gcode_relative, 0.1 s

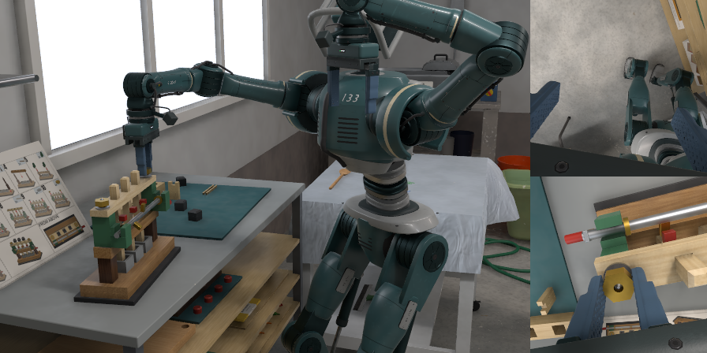R 588 -160 228, 0 0 -100, 65 76 0, 27. L 299 297 419, 0 0 -100, 0 -100 0, 110. Base. Camera 1076 1310 613, -48 -84 -26, -87 50 -2

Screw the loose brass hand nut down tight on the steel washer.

T1 G91 G1 X0.1 Y0.0 Z0.0 A0.0 B0.5 C-13.0 S16.9
